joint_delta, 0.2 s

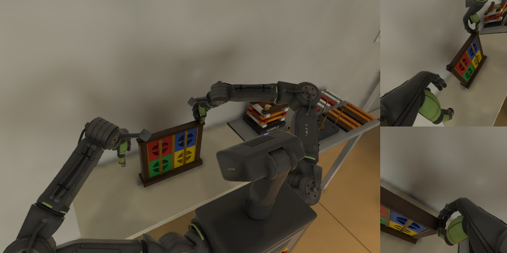R joints 130 35 -112 103 86 -73 73, 518 -135 1041, 1 0 -100, 100 -10 1, 16, tips 15 30 124, 25 60 125, 8 62 125, -10 43 56, -22 41 51. L joints 135 67 -96 117 106 -80 29, 393 231 1108, 0 -1 -100, -91 43 0, 53, tips 15 -13 124, 23 -80 125, 6 -81 126, -10 -40 66, -21 -39 60. Torso joints 319. Base. Camera -190 346 1736, 64 -40 -66, -49 -87 5

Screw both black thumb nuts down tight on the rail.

R503490497499498486535485t508528489i496489496m498481490r500500499l501499501 L500500500500500500500501t500500500i500499500m500500500r500500500l501500500 B500500500
